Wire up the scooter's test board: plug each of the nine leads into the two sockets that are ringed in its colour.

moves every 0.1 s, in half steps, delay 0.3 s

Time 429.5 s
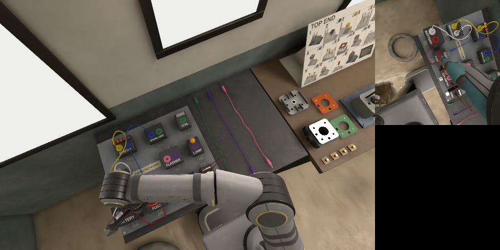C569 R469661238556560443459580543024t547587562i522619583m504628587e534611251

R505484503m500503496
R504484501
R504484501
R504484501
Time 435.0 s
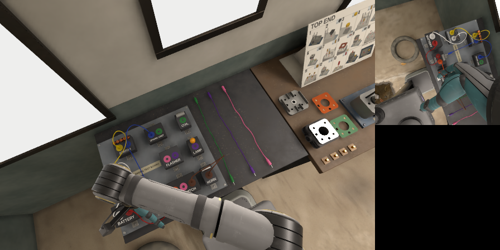C569 R469651241556562446451578539044t513499604i513575601m505536562e533604234

R443528550486446554500t501511496i501491499
R443534554486446554500t501509499i501492500
R446542558487446556500t501510499
R447552563487446556500t501507500i501495500
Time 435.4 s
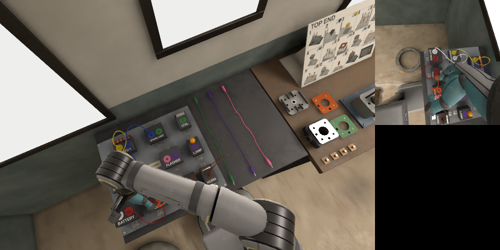C569 R461655247552573456425564517025t513512591i514563591m505536562e531606239

R450560567487446556500t500501499i501494498m500500499
R452566569488448553500t500495500i500498500m501500500
R458570565489452549500t500499500
R465576558492460542500t500502500m500500501
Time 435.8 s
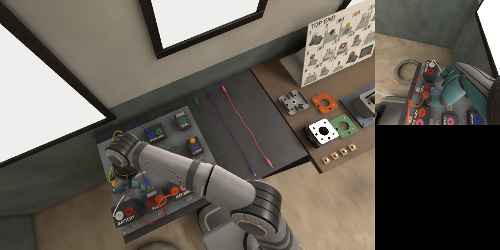C569 R451662257541584464409539487011t514523591i515556592m505536562e529612248

R475580548492468534500
R483584536494476524500t500506498i501494498m500500499
R491588528497482517500t502514494i503486493m500500497
R494588522498488513500t500501500i500501500m500501500
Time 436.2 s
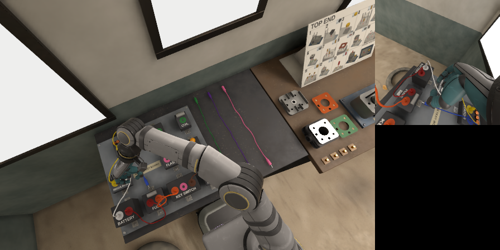C569 R444674267527591468409513461011t514522591i515555591m505536562e524624258

R496588519498492511500t500497502
R497584515497494507500m500500502
R498582511499496504500
R499576504
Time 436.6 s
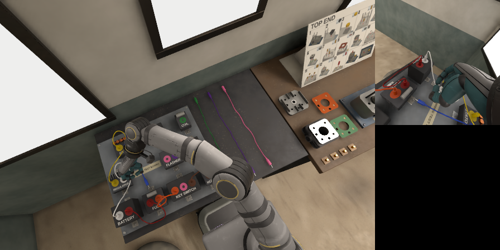C569 R441688271521592468412503452001t515529588i516549589m505537561e522634264

R500572502500498502500
R500564500
R500556500
R500542500
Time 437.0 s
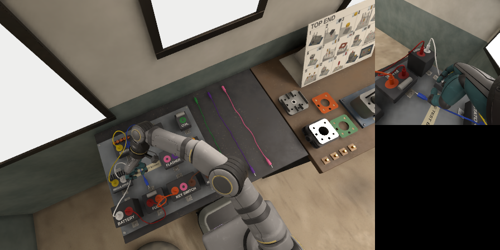C569 R441701273519593467413500450009t514524591i515555591m505536563e520641266

R500530500
hold
hold
R502502500
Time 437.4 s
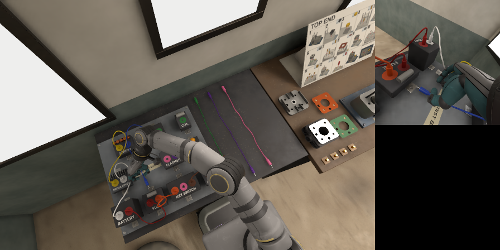C569 R441710273519593468414500450009t514524591i515555591m505536563e519646267

hold
hold
hold
hold
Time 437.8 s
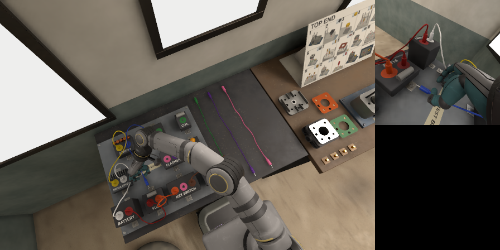C569 R440712273519593468414500449009t514524591i515555591m505536563e518647267

hold
hold
R502498500
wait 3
R505510495
R506522491500498500500
R509540486
R511550482500496500500
R509550486
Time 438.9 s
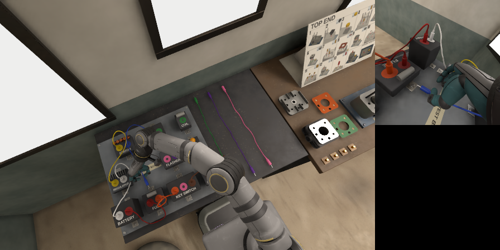C569 R441713272519593468414500449009t514524591i515555591m505536563e519647268

R506542491
R504530497
R502520500
hold
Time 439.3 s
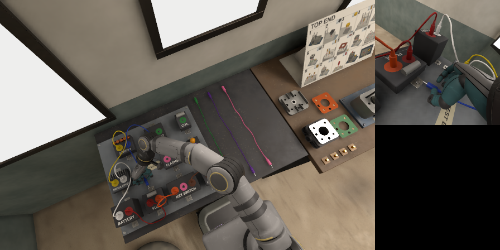C569 R442720270520593468415500448009t514524591i515555591m505536563e519649268

hold
hold
hold
hold
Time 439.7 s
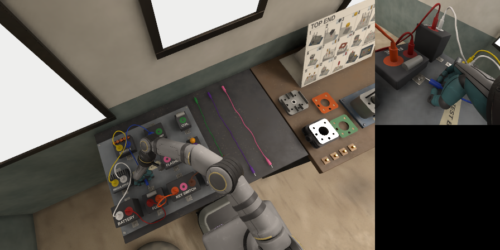C569 R442723270520593468415500448009t515524591i515555591m505536563e519651268

Rt500505500i500496500
hold
Ri500496500
Ri501495500
Ri500497500
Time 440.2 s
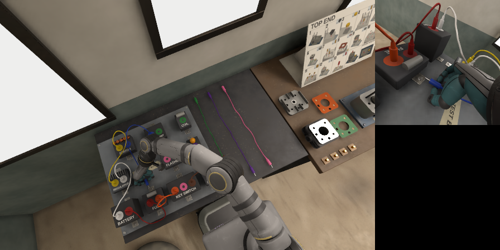C569 R442724270520593468415500448008t515525590i515554591m505536563e519651268

Rt500499499i500498499m500500499
Rt500503497i501496497m500500498
Rt500504497i501495497m500500497
R502496500t500502499i500498499m500500497
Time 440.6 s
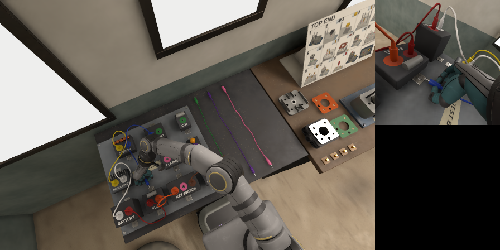C569 R442723270520593468415500448002t515528591i515550592m505536563e519651268

R502488500t500502500i500497500m500500497
R500476500m500500497
R500466502t501503499
R500460502t501504499i501496499m500500497
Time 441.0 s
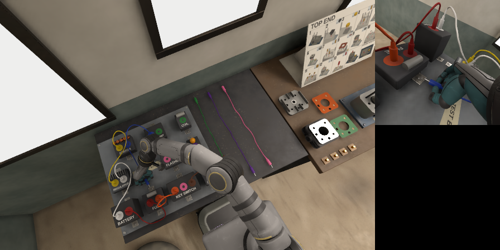C569 R442724270520593468415500448001t515528589i515549591m505536560e519651268

R502460500
R502466500
hold
Ri500496498m500501499
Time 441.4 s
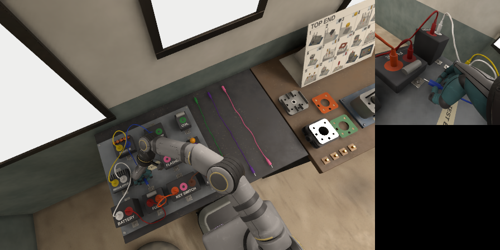C569 R442719270520593468415500448002t515528590i515549592m505536557e519648268

hold
hold
hold
R500484502503498504500
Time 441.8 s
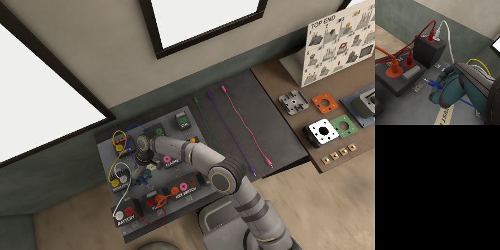C569 R442715270520593468415500448002t515528590i516549592m505537555e520646268

R498466502507496505500
R497434507514494511500
R494404511520492517500
R488380523527488523500
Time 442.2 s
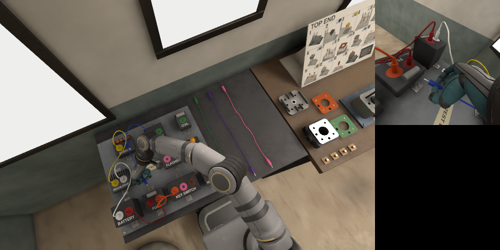C569 R442714270519593469415500447002t515528590i515548592m505537554e520646268

R480368534534484528500
R468378553542480535500
R455396570547478540500
R444428589553476542500
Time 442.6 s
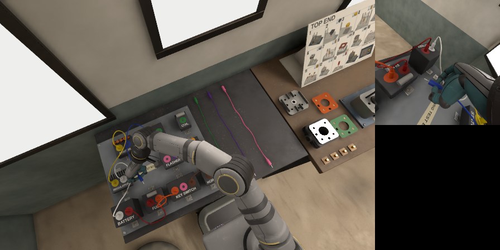C569 R440699272511598481418498443002t515528590i515548592m505537554e523637267

R436456600556474546500
R433484605558472548500t501505498i501495497
R434506607558472548500i501494496m500500499
R440528598558474548500t501506497
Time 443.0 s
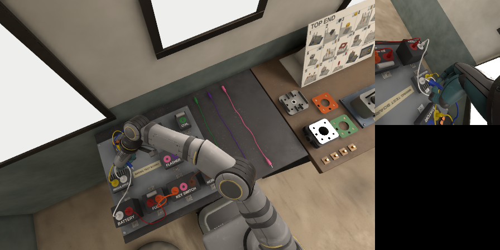C569 R432684285490599507426498433002t515528590i515548592m505537554e523632264

R450544585558476548500t501507497i502493496
R462556565551478543500t501508497
R474558546543482534500i502492496
R487550527529488525500t501508497
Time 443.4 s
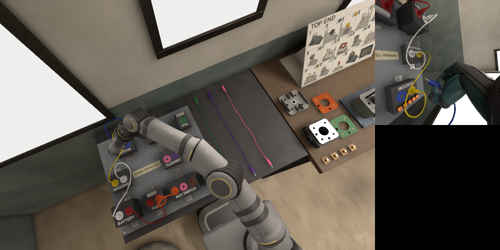C569 R420685302462586533438503422002t515528590i515548591m505537553e518641265

R494534513519492515500t501507497i500493496m500501499
R499520506t501504499i499496498
hold
R500504502500500502500m500499501
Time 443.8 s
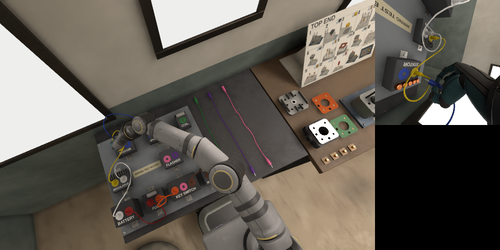C569 R415693309444569546444510418001t515529590i517548591m505537553e520647268

R502500502t500504498i500496498
hold
hold
hold
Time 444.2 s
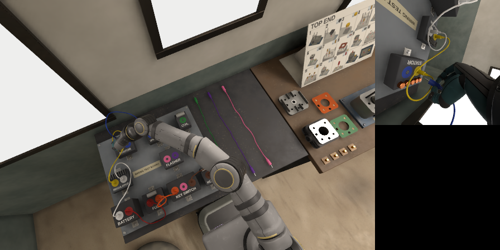C569 R415695310442566547445511417002t516528591i516548591m505538553e521648269

hold
R506506501504498509500
R510514500506498521500
R518526500509496537500
R522534500514494548500
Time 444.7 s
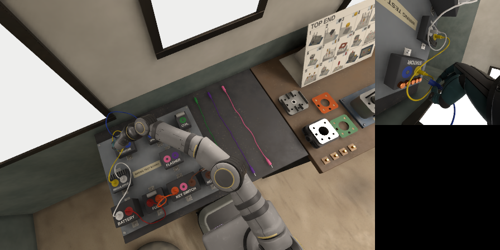C569 R415695310442566547445511417002t515528591i515548591m505537554e521648269

R522538500514494548500
R518534500512496542500t501506498i501495498
R513530502508498529500t501504498i501497498e540586515
R506526501t501505498i501496498e521562504
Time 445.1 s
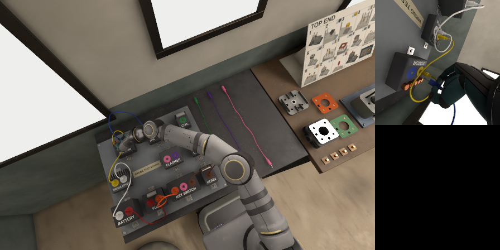C569 R417698310431554549446506416002t515528591i515548591m505537554e530652275

R500518502t500504498
R496510501
R494504501
R494502501
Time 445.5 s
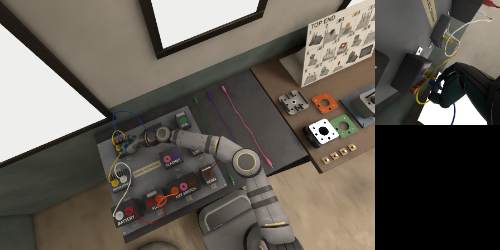C569 R419703310422537550447500415002t516528591i516548591m505537554e538666279

R496502501
R498506500
R500506500
R500506500
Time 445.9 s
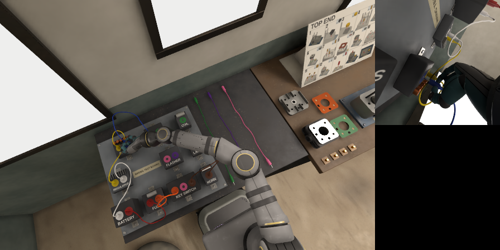C569 R418705310421537550447500415002t515528590i516548591m505537554e538668278

hold
R502502500
hold
hold
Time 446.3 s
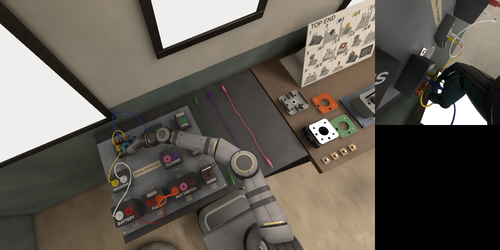C569 R417706310421537550447500415002t515528590i516548591m505537554e537669278

hold
hold
hold
R505502503t501507497i501494497m500500501
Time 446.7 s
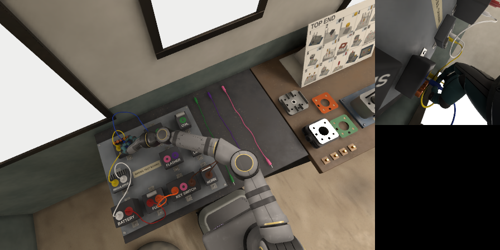C569 R417706310421537550447500415002t515528590i516548591m505537554e537669278

R507504505t502511494i502490494
R509508504t502513494i502489494
R507512505t502513493i502487492m500501499
R505516505t501515491i501485490
R503518504t501517489i503482488
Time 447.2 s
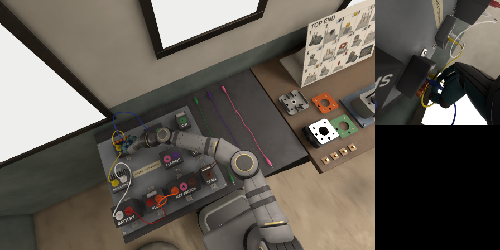C569 R418706310421537550447500415001t515529590i517548591m505537554e537669278

R503522504t502519488i504481487m500500499
R503524504t503521486i505479484
R503526504t505523485i506477482
R503526504t505522484
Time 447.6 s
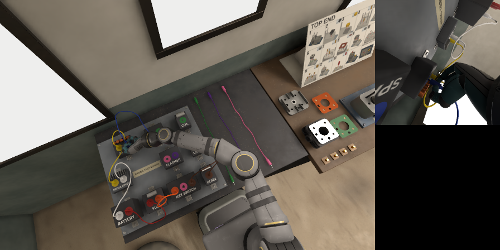C569 R418707310421536550447499415000t515531589i515549591m505538553e537671278

R503522504i506476481
Rt505522484
hold
hold
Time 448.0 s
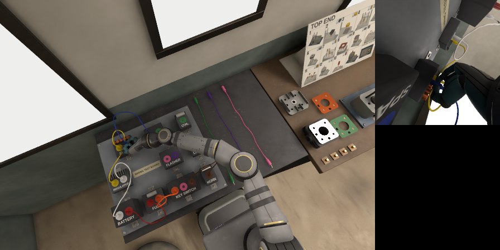C569 R418709310421536550447499415000t513532589i515549591m505538553e537672278

hold
R502506500i506476481
R499496494t505516490i504481487m500499502
Rt503503498i501494496m500498506
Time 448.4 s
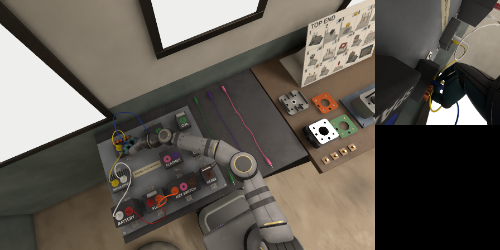C569 R418710310421536549447499415000t512532589i515549592m505538553e537672277

R499496494t502493502i499505500m500500507
R503494493t502493502i499507500m500501506
R507490493t502493501i499507500m500500502
R515478491500500498500m500500502
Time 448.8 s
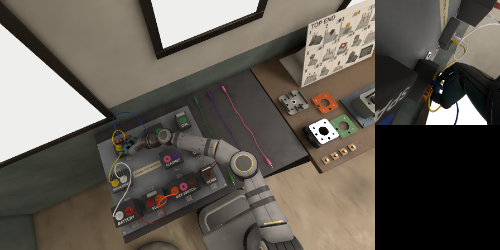C569 R418709310421537550446499416000t513530589i515549591m505536556e537672278

R522466487496500493500t500499500i500501500m500499502
R529448484491500485500t500501500i500499500
R537432480483500477500
R545416479473504469500
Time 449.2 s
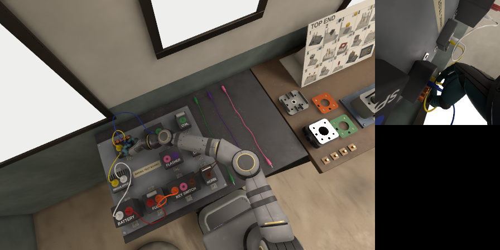C569 R419708309422537550446500416011t515523591i514556591m506537560e539670278

R555406479466508462500
R573406475459514459500
R593414473457518458500
R616430469455520460500
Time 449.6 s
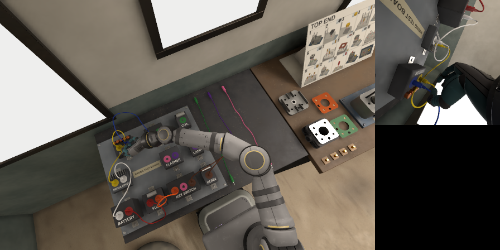C569 R425697305428552546446498416009t515524591i514555591m505536562e542656279

R631446464458518461500
R645464461460518465500
R651476458463516469500
R655486457464516471500
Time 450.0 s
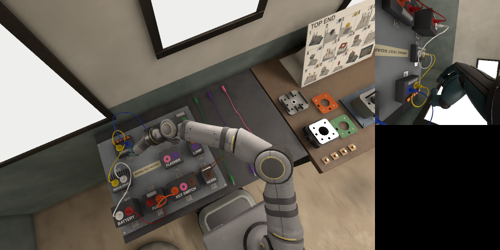C569 R440685301446576537437493423009t515524591i514555591m505536562e548633274

R655492457466514472500
R655496457466514472500
R655498459468514474500
R655502457468514474500
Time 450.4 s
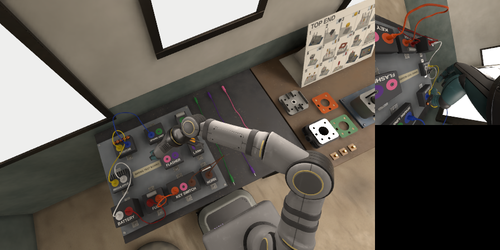C569 R465681294464590525428490431009t515524591i514555591m505536562e562620265

R653506459466514474500
R651516460466514472500
R647528461466514472500
R641546462464514471500
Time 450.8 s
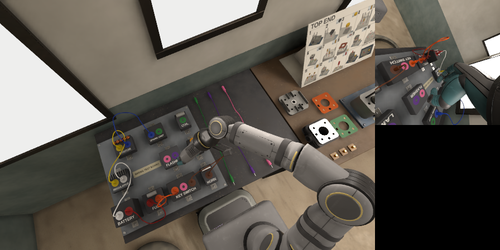C569 R491681287479597511421490440009t515524591i514555591m505536562e574612253

R632566466464514471500
R615590471464514471500
R597608477466514470500
R574614483468514472500
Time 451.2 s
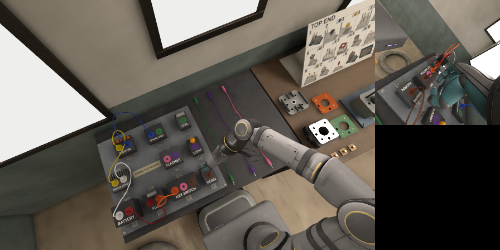C569 R514687280495600493414492449009t515524591i514555591m505536562e580608244

R555610487471512475500
R535588491478510482500
R522562496485506487500
R512534498
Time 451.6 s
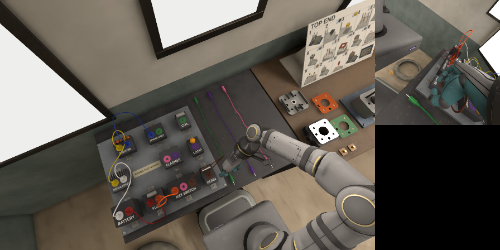C569 R530703276509596474410497457009t515524591i514555591m505536562e583612248

hold
hold
hold
hold
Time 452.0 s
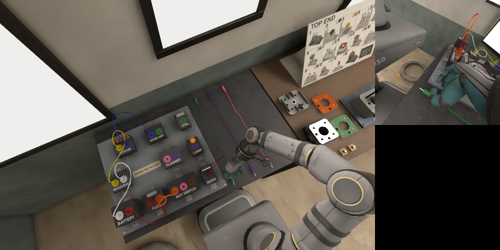C569 R534713274514593466408500461009t515524591i514555591m505536562e584619256

R498500500
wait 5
R498502500
hold
hold
R500500502
hold
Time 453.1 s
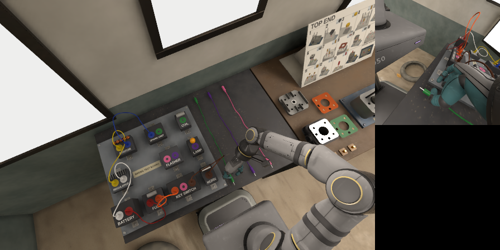C569 R534713274515593466408500461009t515524591i514555591m505536562e584619256

hold
R500512500500502500500
R502528500500504500500
R504546497500506500500
R504556499500506500500
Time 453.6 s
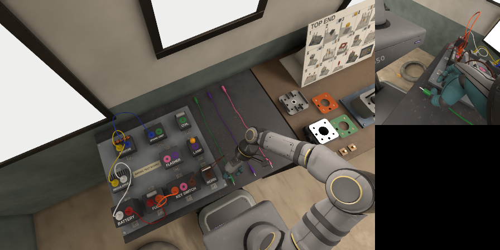C569 R534714274515593466408500461009t515524591i514555591m505536562e584619256

R504552499
R504542501
R504528501
R504520501
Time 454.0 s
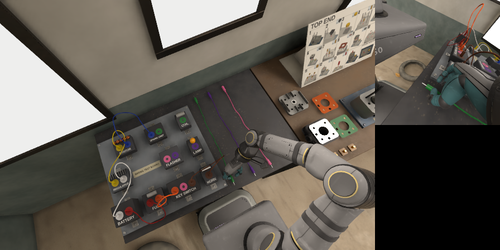C569 R534721274513593465407500463009t515524591i514555591m505536562e585622259

R502514502
R502510502
R500506502
hold
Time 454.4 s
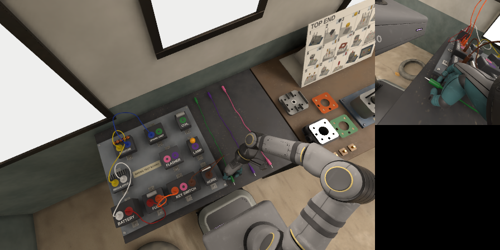C569 R535726274513593465407500464009t515524591i514555591m505536562e586626261

hold
hold
Rt499500500
hold
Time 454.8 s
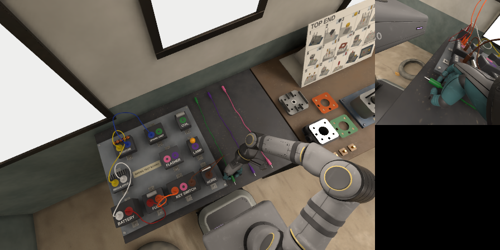C569 R535727274513593465407500464008t515524590i515554591m505536562e586627262

Ri500500501
Rt499504500i500496500
hold
R500502500t500504500i501495500
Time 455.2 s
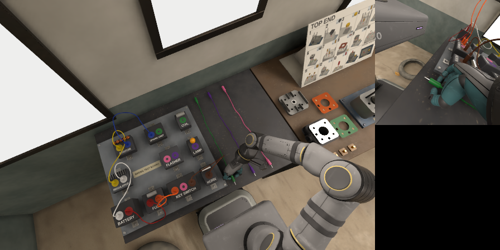C569 R535727274513593465407500464008t515524590i515554591m505536562e586627262

Ri501495500
Ri501495500
Rt500499499i500499499
Rt500503498i500497497m500500498
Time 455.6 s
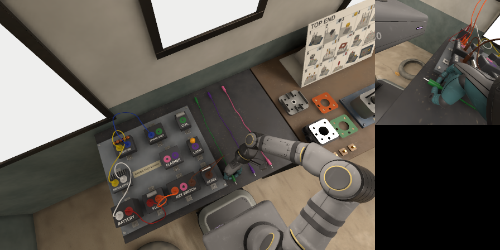C569 R535727274513593465407500464003t515527590i515550592m506536562e586627262

Rt501506497i501494496m500500497
R500496500t501505498i501496498
R500490500t500503500i500497500m500500497
R500476500i500498500m500500497
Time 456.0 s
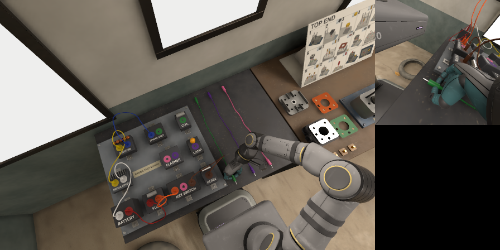C569 R535727274513593465407500464002t515527589i515548591m506536561e586627262

R500458500502500502500
R502426500509496506500i501496499m500500497
R504394501517492513500t501504499
R508360500524486520500m500501498
